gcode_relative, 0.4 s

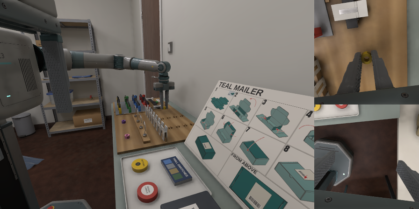R 457 -393 276, 0 0 -100, 0 -100 0, 128. L 706 355 47, 0 0 -100, 97 25 0, 21. Base. Camera 612 -589 352, 5 96 -29, 100 -6 -3

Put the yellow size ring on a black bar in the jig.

T2 G91 G1 X-66.8 Y30.8 Z38.2 A-2.3 B-0.3 C0.0 S0.0
